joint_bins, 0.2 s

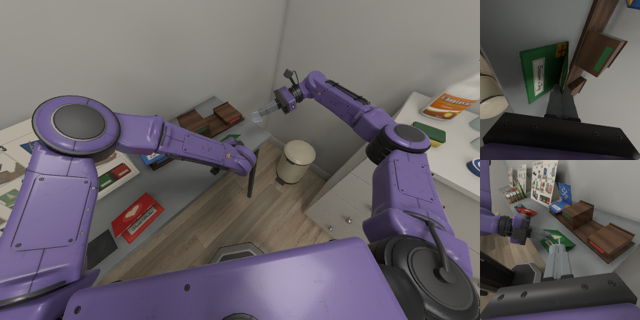R joints 86 43 88 57 5 -95 118, 614 -182 152, -8 91 -41, 100 8 -1, 0. L joints 113 -2 53 101 -100 -88 78, 544 -27 61, 80 14 -58, 50 36 79, 4. Torso joints 691. Base. Camera 120 -12 575, 55 -9 -83, -16 -99 0

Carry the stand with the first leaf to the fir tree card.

128 128 128 129 128 129 128 0 134 144 139 135 133 136 112 0 129 128 128 128
